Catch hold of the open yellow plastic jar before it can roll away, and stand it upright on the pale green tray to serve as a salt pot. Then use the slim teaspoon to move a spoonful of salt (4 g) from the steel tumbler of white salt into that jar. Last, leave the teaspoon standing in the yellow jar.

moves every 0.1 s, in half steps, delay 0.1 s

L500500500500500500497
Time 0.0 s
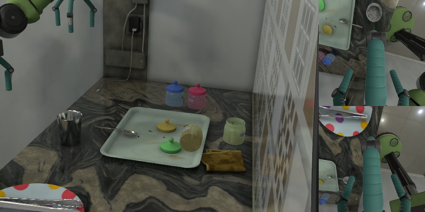C523 R400587472500600500416500445102e334549462 L436566557500600500416500445102e428527624

L523516496496494497500
L561542491491486494497
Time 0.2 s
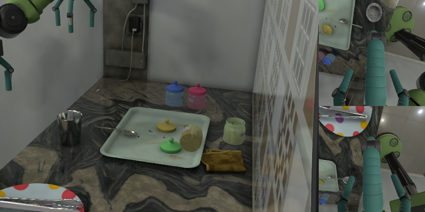C523 R400587472500600500416500445102e334549462 L436566557500600500416500445099e428527624

L594564488485480493500
L611576485483476491500
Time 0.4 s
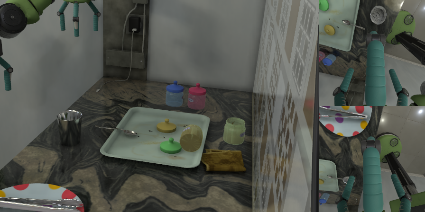C523 R400587472500600500416500445102e334549462 L444571555503600496420500440098e432532625

L615578486482476490500
L613576485482474488497
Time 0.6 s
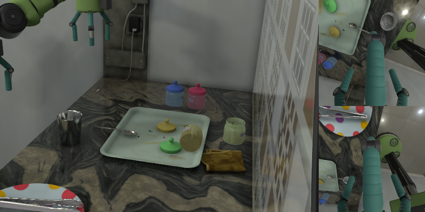C523 R400587472500600500416500445102e334549462 L452577554505600492424498435098e433535625

L611574485482474488500
L611574485484474487500
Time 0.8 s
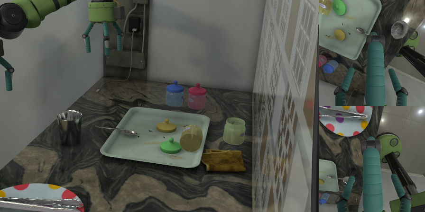C523 R400587472500600500416500445102e334549462 L462583553508599487429496430095e436541626

L613576485484474489500
L615576486484474489500
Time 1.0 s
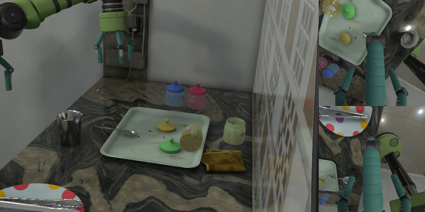C523 R400587472500600500416500445102e334549462 L472590552513598483434495425095e438545625

L615576486482474488500
L613574485482474486497
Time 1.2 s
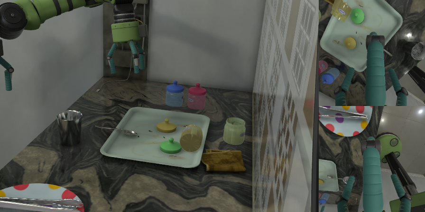C523 R400587472500600500416500445102e334549462 L482597550517596479440493420095e440548624

L613574485482474486500
L613574485482474488497
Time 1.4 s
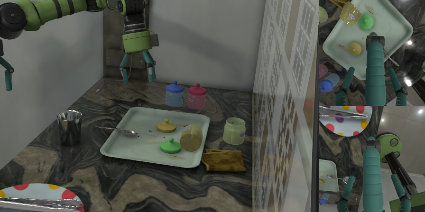C523 R400587472500600500416500445102e334549462 L492603549522594475446490416092e442552623

L615576486482474488500
L615574486482474488500
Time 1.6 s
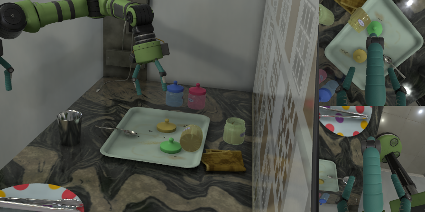C523 R400587472500600500416500445102e334549462 L502610548526592472453487413091e445557621

L615574486482474488500
L614574487482474488500
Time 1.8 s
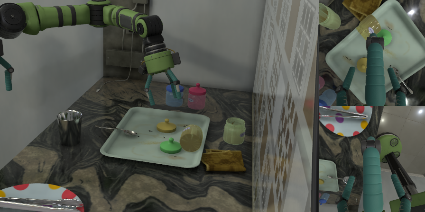C523 R400587472500600500416500445102e334549462 L512617547531590470459484410091e447564618

L590558489488480489500
L552534494493488493500
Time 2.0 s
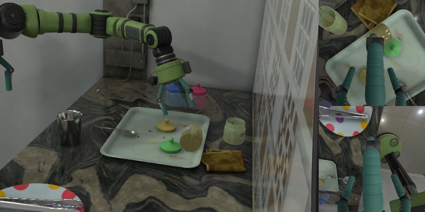C523 R400587472500600500416500445102e334549462 L522623546536587467465480408091e449573613

L519510498
hold
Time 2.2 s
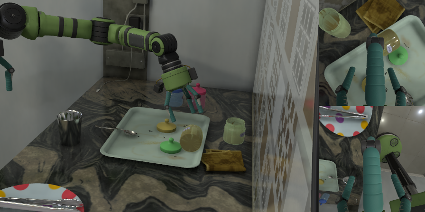C523 R400587472500600500416500445102e334549462 L526626545539586467468479408091e450578609

hold
L502504500
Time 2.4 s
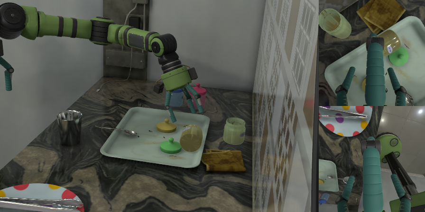C523 R400587472500600500416500445102e334549462 L526626545539586467468479408091e450578609

L507528497
L509552494
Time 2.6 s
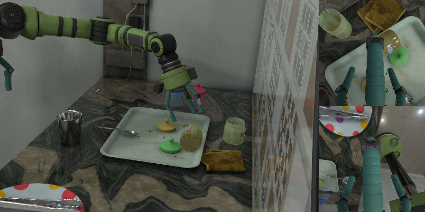C523 R400587472500600500416500445102e334549462 L526627545540586467468479408091e450579609

L510560490
L515552487500498500500
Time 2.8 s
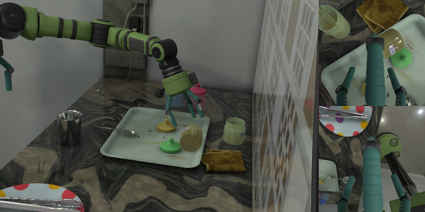C523 R400587472500600500416500445102e334549462 L527633544539586467468479408091e451582607

L515540485
L515534487
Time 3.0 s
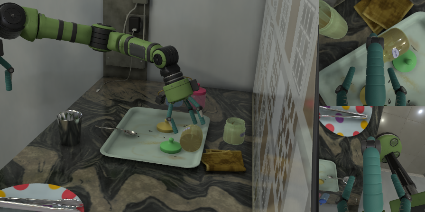C523 R400587472500600500416500445102e334549462 L528636543540586467468479407091e451583606

L510522492
hold
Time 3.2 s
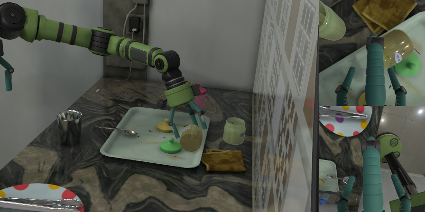C523 R400587472500600500416500445102e334549462 L529639542540586467469479407091e451586603

hold
L500500500
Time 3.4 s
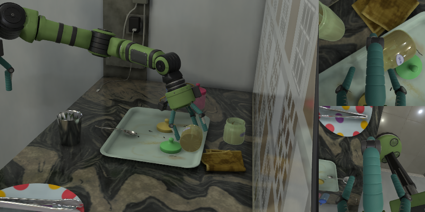C523 R400587472500600500416500445102e334549462 L530640542540586467469479407091e451587602

hold
L500500498500500500462
hold
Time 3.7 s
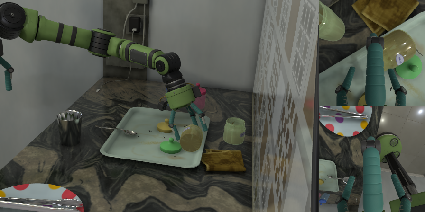C523 R400587472500600500416500445102e334549462 L530640542540586467469479407091e451587602

L500498500
L500496502
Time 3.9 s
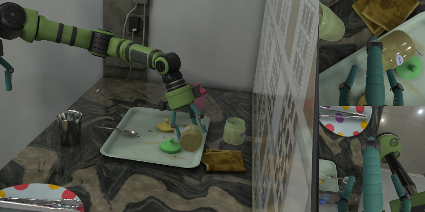C523 R400587472500600500416500445102e334549462 L530639542540586467469479407069e451587602

L500492500
L496468499505504495500
